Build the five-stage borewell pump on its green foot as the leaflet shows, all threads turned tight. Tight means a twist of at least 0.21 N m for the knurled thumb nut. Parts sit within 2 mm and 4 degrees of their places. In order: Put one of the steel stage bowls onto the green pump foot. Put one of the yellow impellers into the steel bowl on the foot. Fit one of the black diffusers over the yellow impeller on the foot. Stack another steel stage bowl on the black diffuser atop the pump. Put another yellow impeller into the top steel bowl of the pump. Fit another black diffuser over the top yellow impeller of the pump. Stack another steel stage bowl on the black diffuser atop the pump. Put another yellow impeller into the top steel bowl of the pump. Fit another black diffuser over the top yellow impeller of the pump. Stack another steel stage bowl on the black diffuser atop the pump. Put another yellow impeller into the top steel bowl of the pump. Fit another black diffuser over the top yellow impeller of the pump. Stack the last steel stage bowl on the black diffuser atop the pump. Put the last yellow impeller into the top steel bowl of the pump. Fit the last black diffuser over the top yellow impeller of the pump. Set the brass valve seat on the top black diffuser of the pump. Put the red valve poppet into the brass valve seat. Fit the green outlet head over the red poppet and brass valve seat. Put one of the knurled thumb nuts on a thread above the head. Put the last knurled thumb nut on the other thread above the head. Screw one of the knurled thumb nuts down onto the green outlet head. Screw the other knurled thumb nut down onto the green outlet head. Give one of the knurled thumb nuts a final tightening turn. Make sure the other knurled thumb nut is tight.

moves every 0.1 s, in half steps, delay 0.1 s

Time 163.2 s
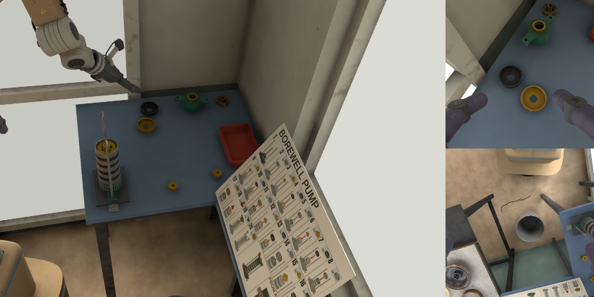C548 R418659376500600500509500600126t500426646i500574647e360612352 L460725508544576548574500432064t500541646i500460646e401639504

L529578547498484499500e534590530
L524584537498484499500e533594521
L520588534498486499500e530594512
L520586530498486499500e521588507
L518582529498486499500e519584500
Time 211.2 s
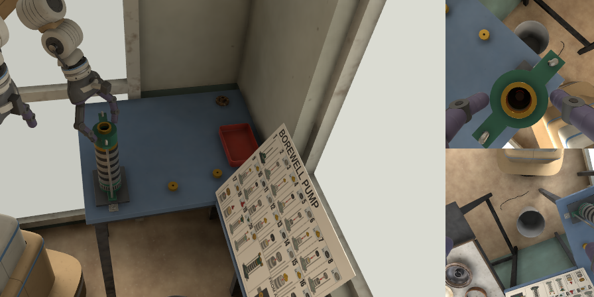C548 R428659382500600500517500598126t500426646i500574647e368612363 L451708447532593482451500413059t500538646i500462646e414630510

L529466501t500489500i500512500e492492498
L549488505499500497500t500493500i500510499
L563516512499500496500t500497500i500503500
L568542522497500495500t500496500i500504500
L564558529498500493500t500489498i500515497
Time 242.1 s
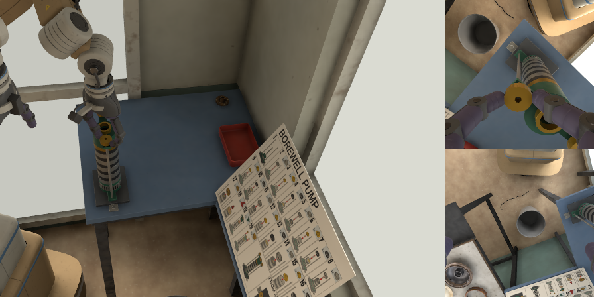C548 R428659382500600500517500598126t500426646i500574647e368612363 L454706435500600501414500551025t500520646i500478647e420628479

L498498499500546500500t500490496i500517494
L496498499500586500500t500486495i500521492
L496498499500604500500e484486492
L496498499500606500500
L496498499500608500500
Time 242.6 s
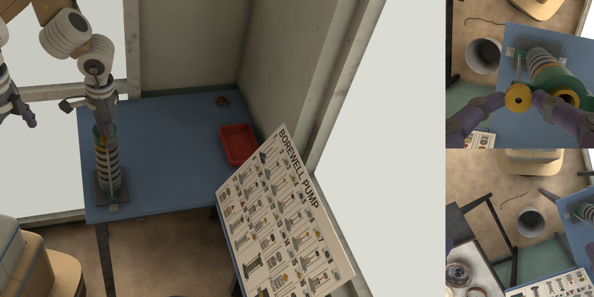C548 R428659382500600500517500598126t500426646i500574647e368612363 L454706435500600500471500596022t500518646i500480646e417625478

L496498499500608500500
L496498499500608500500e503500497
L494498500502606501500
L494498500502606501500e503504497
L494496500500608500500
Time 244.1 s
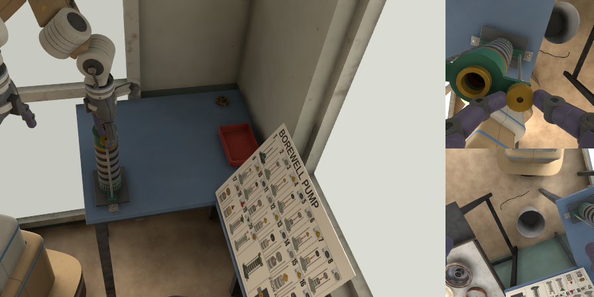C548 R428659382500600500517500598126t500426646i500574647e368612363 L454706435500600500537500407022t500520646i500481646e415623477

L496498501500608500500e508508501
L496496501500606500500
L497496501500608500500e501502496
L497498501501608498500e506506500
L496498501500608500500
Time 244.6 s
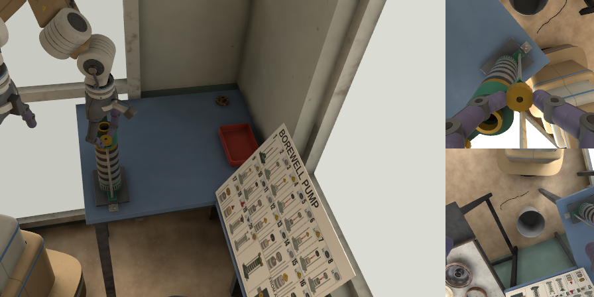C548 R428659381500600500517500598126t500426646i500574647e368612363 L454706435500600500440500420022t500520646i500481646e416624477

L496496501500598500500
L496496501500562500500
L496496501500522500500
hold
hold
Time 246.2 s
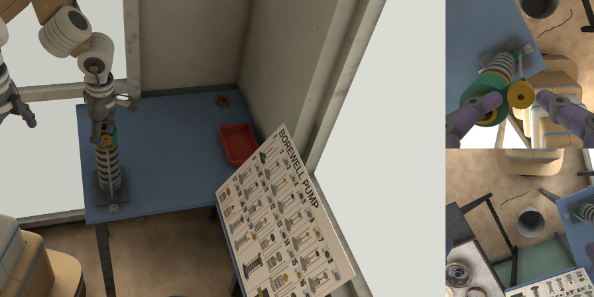C548 R428659382500600500517500598126t500426646i500574647e368612363 L454705435500600500503500400032t500524646i500475647e419627478

L498498499501394498500
L496498499500394500500e501502496
L496498499500396500500
L496496499500394500500e500500494
L498498499500394500500e498498493
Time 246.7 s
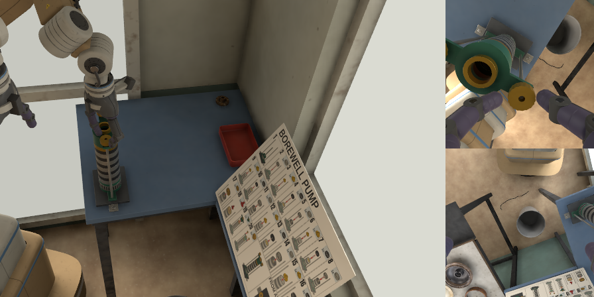C548 R428659382500600500517500598126t500426646i500574647e368612363 L454705435500600500586500449033t500525646i500475647e420627479

L496498499500394500500
L496498499500394500500e501502496
L498498499500396500500e498498493
L498496499500396500500e500500494
L496496499500394500500e501500496
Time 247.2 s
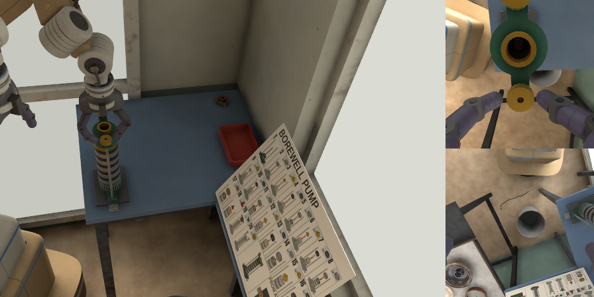C548 R428659382500600500517500598126t500426646i500574647e368612363 L454705435500600500589500545033t500525646i500475647e420627479

L496498499500392500500e503502497
L498498499500394500500e501502496
L498498499500394500500e501502496
L496498499500396500500e501502496
L496498499500394500500e501502496
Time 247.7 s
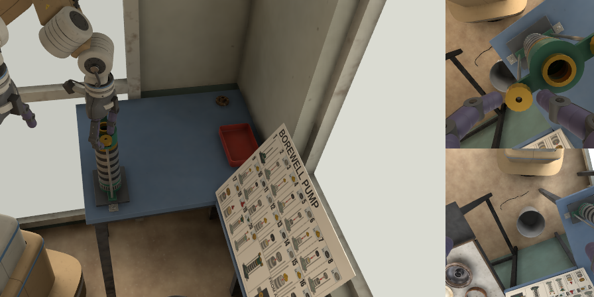C548 R428659382500600500517500598126t500426646i500574647e368612363 L454705435500600500509500600033t500525646i500475647e419627479

L498496499500394500500e503502497
L498496499500392500500e501500496
L498498499500394500500e503502497
L496498499500400500500t500495500i500505500e501502498
L496502499500438500500
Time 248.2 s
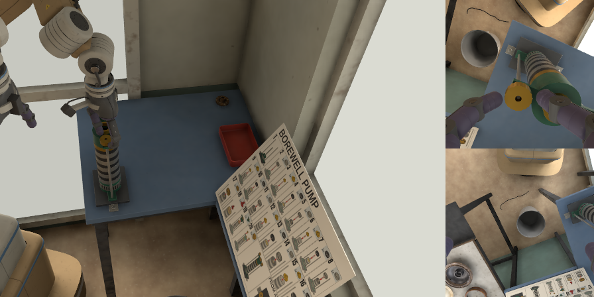C548 R428659382500600500517500598126t500426646i500574647e368612363 L454705435500600500428500569032t500524646i500475647e420627478

L498504499501478498500t500495500i500505500
L498502499t500495500i500500499
L496500501500508500500t500498499i500504499
L496498501500544500500t500493497i500512496
L498498499500584500500t500490495i500520493
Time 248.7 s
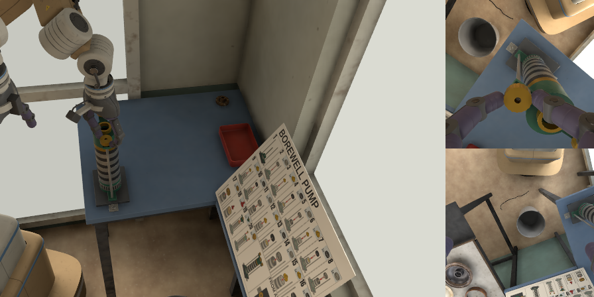C548 R428659382500600500517500598126t500426646i500574647e368612363 L454706435500600500425500566024t500519646i500479646e419627479

L498498499500604500500t500488495i500521492e487486489
L496498499500606500500
L496498499500608500500i500519493
L496496499500608500500
L496496499500606500500e501502496
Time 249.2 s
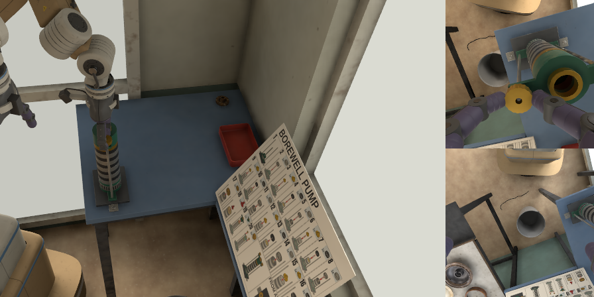C548 R428659382500600500517500598126t500426646i500574647e368612363 L455706435500600500515500599022t500519645i500480646e416623477

L496498499500606500500e509508499
L496498501500604500500
L494496500500606500500e501502496
L494496500502608501500
L496498501500606500500e504502495
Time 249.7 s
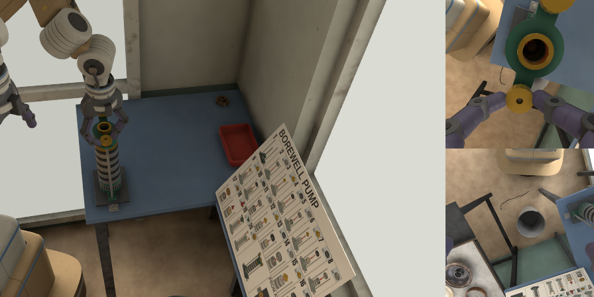C548 R428659381500600500517500598126t500426646i500574647e368612363 L455706435499600500592500539022t500519645i500481646e416623477

L496498501501606498500e508506501
L496496501501606498500
L496496501500606500500e501502496
L496498501500608500500e505504497
L496498501500606500500
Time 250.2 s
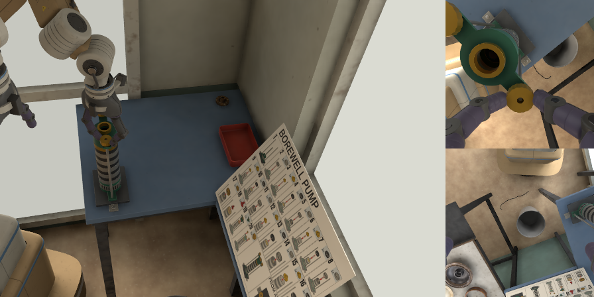C548 R428659381500600500517500598126t500426646i500574647e368612363 L454706435500600500582500443022t500520645i500481646e416624477

L496496501500606500500e502502494
L496496501502606501500e507508498
L496498501500606500500i500516494
L496498501500608500500e503502497
L496496501500606500500e505506497
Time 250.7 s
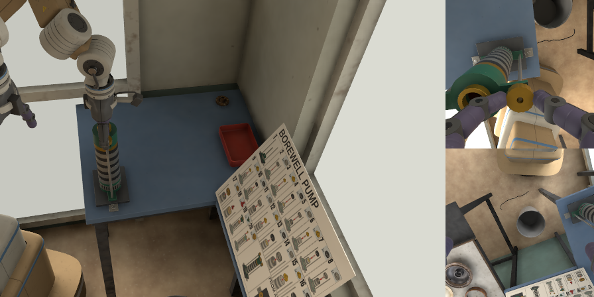C548 R428659381500600500517500598126t500426646i500574647e368612363 L454706435500600500496500400022t500520645i500481646e416623477

L496496501500608500500
L496496501500606500500e503502497
L496496501500608500500
L496498501500598500500
L496496501500560500500
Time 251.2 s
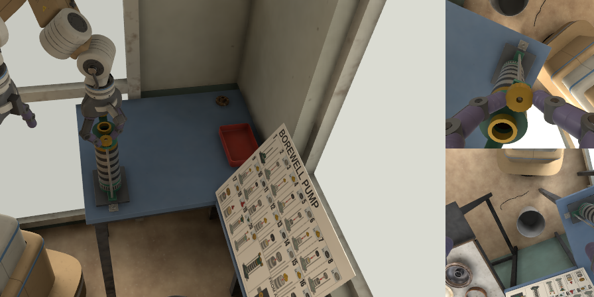C548 R428659381500600500517500598126t500426646i500574647e368612363 L454706435500600500414500449022t500519645i500481646e415622477

L496496501500522500500
hold
hold
L497494501t500491497i500514495
L497490501t500497499i500505499
Lt500501500i500499500
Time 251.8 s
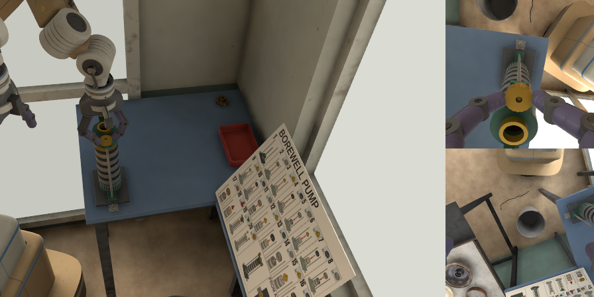C548 R428659381500600500517500598126t500426646i500574647e368612363 L454706435500600500409500458022t500519645i500480646e414622477

L496494499500492500500t500503500i500497500
L498494499500454500500i500497500
L498496499500414500500
L498498499500398500500t500501500
L498498499500394500500t500501500
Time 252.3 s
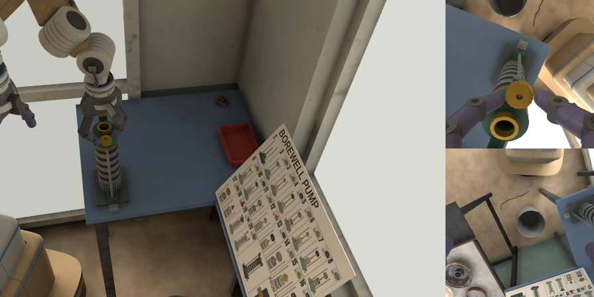C548 R427659382500600500517500598126t500426646i500574647e368612363 L454705435500600500436500423029t500523646i500477647e417624478

L496498499500396500500t500502500i500499500
L498498499503392499500
L498498499502394501500e510512495
L496498499500394500500
L496498499500394500500e501502496
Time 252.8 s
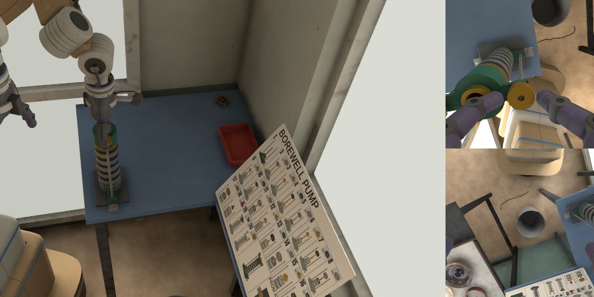C548 R428659382500600500517500598126t500426646i500574647e368612363 L454705435500600500529500404032t500524646i500476647e420628479

L496498499500394500500
L496496499500394500500e502500494
L498498499500394500500
L498498499500394500500e500500494
L496498499500394500500e496498492
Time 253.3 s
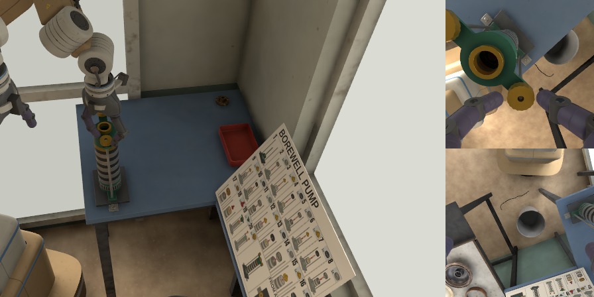C548 R428659382500600500517500598126t500426646i500574647e368612363 L454705435500600500597500474032t500525646i500476647e420628479

L496496499500396500500
L496496499500392500500e502502494
L498498499500394500500e500498494
L496498499500394500500e500498494
L496498499500394500500e501500496
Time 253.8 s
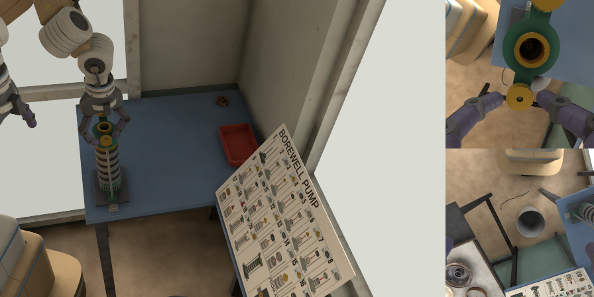C548 R428659382500600500517500598126t500426646i500574647e368612363 L454705435500600500574500567032t500525646i500476647e420627479

L498498499500394500500e503502497
L497498501500392500500e501502496
L497498501500394500500e501502496
L496496499500394500500e501502496
L496496499500394500500e501502496
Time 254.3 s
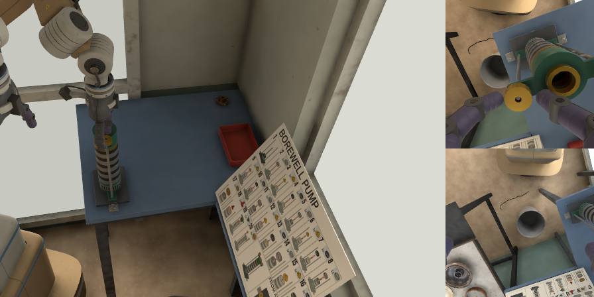C548 R428659382500600500517500598126t500426646i500574647e368612363 L454705435500600500482500598032t500525646i500476647e420627478

L496498499500396500500e503504497
L498498499500400500500t500496501i500506500e501500498
L498502499500436500500
L498504499t500495500i500506500
Lt500494500i500500499
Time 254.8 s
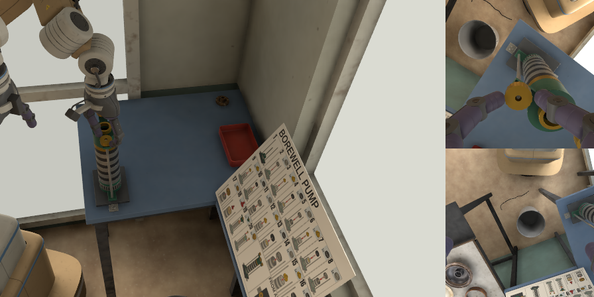C548 R428659382500600500517500598126t500426646i500574647e368612363 L454706435500600501418499558026t500521647i500479647e420627478

L496500501500508500500t500498499i500503499
L496498501500544500500t500494498i500510497
L498498499500584500500t500490496i500519494e485488493
L496498499500604500500t500487495i500523491
L496498499500606500500
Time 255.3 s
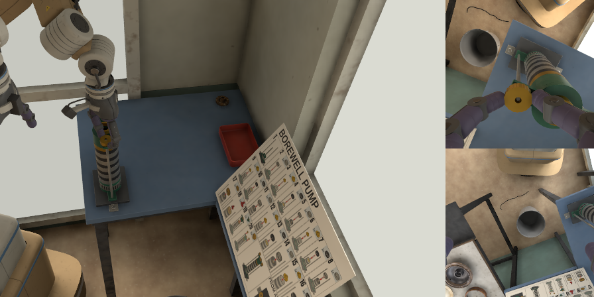C548 R428659382500600500517500598126t500426646i500574647e368612363 L454706435500600500441499581023t500519646i500480647e419626478

L496498499500606500500
L496498499500606500500i500521492e497496497
L496498501500608500500e503502499
L496498501500606500500
L496498499500606500500e501500498
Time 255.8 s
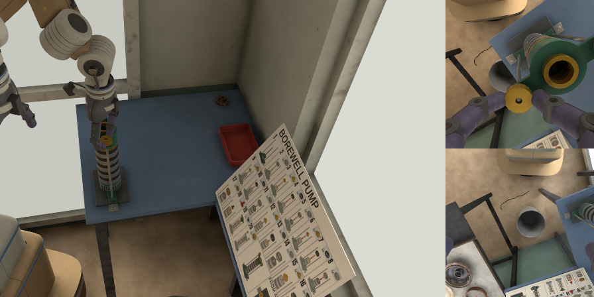C548 R428659381500600500517500598126t500426646i500574647e368612363 L455706435500600500546500589022t500518646i500480646e416623477

L496496501500604500500e507506498
L496498501500606500500e506506500
L496498501500606500500
L496496501500604500500e501502496
L496496501500608500500
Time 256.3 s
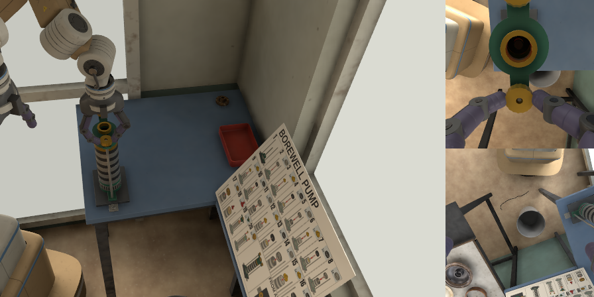C548 R428659381500600500517500598126t500426646i500574647e368612363 L455706435500600500600500509022t500519646i500481646e416624477

L496498501500608500500e503504497
L496498501501606498500e507506498
L496498501500604500500
L496496501502606501500e504502495
L496496501500608500500
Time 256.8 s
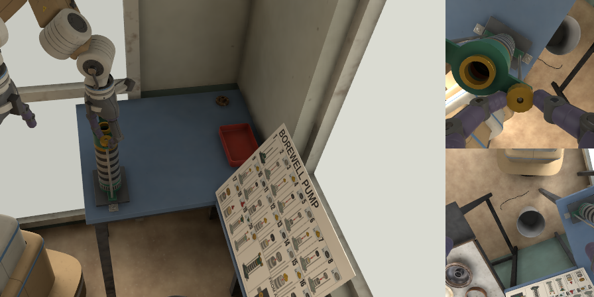C548 R428659382500600500517500598126t500426646i500574647e368612363 L454706435500600500560500420022t500520646i500482646e416624477

L497498501500604500500i500518493e503504499
L496496501500606500500e505506497
L496496501500608500500e505506497
L496498501500606500500
L496498501500604500500e502502494
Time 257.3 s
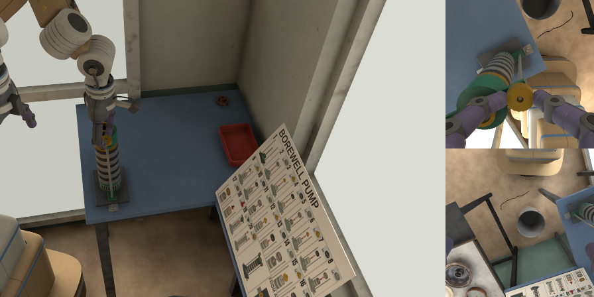C548 R428659381500600500517500598126t500426646i500574647e368612363 L454706435500600500464500407022t500520646i500482646e416623477

L496496501500604500500
L496496501500598500500
L496496501500562500500
hold
hold
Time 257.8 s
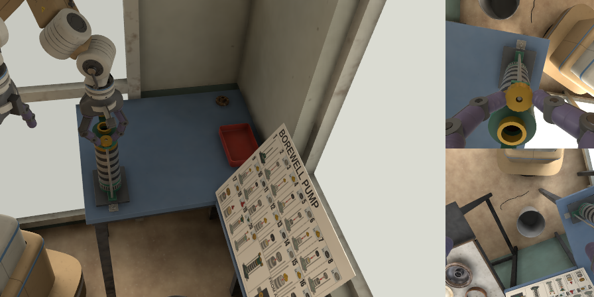C548 R428659381500600500517500598126t500426646i500574647e368612363 L454706435500600500410500456022t500519646i500481647e414622477

hold
L498494499t500493498i500510497
L498492499t500499500i500501500
L496492501t500502500i500498500
L496494501501492498500t500504500i500496500
L498496499501456498500t500504499
